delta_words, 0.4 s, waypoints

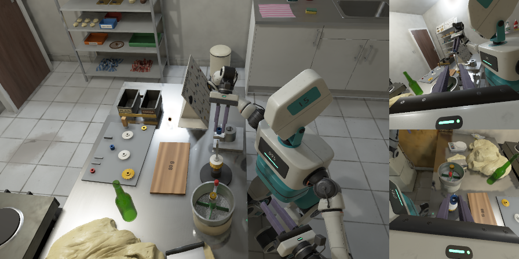R 83 897 858, -18 72 -67, -97 0 25, 24. L 234 882 473, -40 7 92, 91 18 38, 32. Base. Camera 1210, -2 72 69, 100 3 0

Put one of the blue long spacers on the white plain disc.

R left 8 down 2 near 32 cw 1 close 24 L tipaway 0 B500500500
